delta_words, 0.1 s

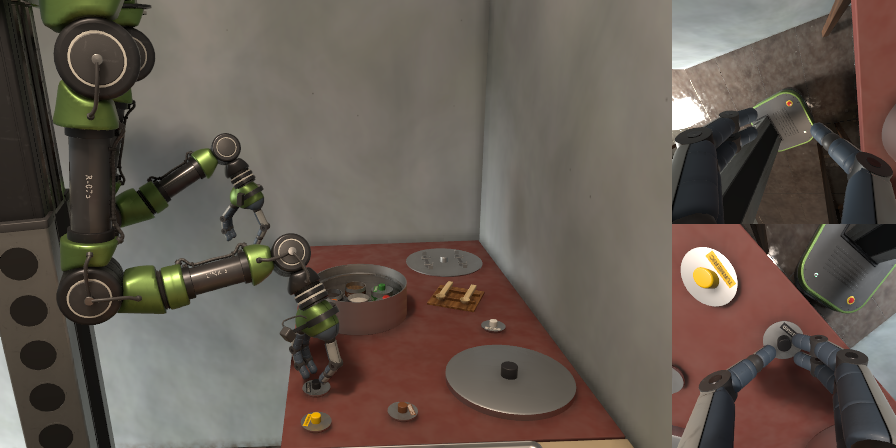R -58 606 970, -6 100 4, -77 -7 63, 18, tips 0 -18 146, 12 17 147, -12 18 147. L -258 484 1434, -16 98 7, 92 18 -34, 58, tips 0 38 145, 12 -37 147, -12 -37 147. Base. Camera 1448, -1 30 95, 100 3 0

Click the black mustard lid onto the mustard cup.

R down 17 tipaway 0 close 10t500505500i500495500m500495500 L right 0 open 1t500500500i500500500m500500500
